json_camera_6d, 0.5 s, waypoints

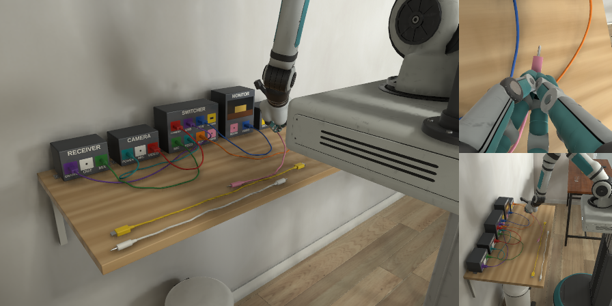R 150 -84 1114, 9 45 89, 93 29 -24, 3, tips 0 -8 150, 5 -1 150, 10 7 152, 1 8 150, -5 0 150. Base. Camera 1336, 1 -93 -38
{"arm": {"position": [0.150, -0.084, 1.114], "rotation": [0.363, -0.846, 0.390, 0.927, 0.288, -0.238], "gripper": 0.003, "thumb": [0.000, -0.008, 0.150], "index": [0.005, -0.001, 0.150], "middle": [0.010, 0.007, 0.152], "ring": [0.001, 0.008, 0.150], "little": [-0.005, 0.000, 0.150]}, "base": [0.000, 0.000, 0.000]}

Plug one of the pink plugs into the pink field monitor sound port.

{"arm": {"position": [0.072, -0.087, 1.159], "rotation": [0.072, -0.850, 0.521, 0.988, 0.133, 0.081], "gripper": 0.080, "thumb": [0.000, 0.038, 0.107], "index": [-0.050, 0.016, 0.083], "middle": [-0.031, -0.043, 0.082], "ring": [0.031, -0.043, 0.084], "little": [0.051, 0.015, 0.083]}, "base": [0.000, 0.000, 0.000]}
